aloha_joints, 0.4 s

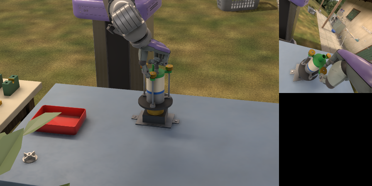R joints -29 90 276 32 -109 -118, 605 409 1001, 0 0 -100, -89 46 0, 4, tips 16 30 121, 15 66 123, 7 32 73, -8 28 66, -17 31 57. Torso joints 702. Base. Camera 1735 778 1561, -83 -30 -47, -33 94 -2
[-0.510, 1.573, 0.276, 0.564, -1.909, -2.060, 0.04, 0.016, 0.030, 0.121, 0.015, 0.066, 0.123, 0.007, 0.032, 0.073, -0.008, 0.028, 0.066, -0.017, 0.031, 0.057, 0.702, 0.000, 0.000, 0.000]

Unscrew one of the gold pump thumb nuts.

[-0.471, 1.572, 0.186, 0.632, -1.423, -1.361, 0.09, 0.016, 0.026, 0.121, 0.015, 0.070, 0.123, 0.007, 0.032, 0.073, -0.008, 0.028, 0.066, -0.017, 0.031, 0.057, 0.702, 0.000, 0.000, 0.000]
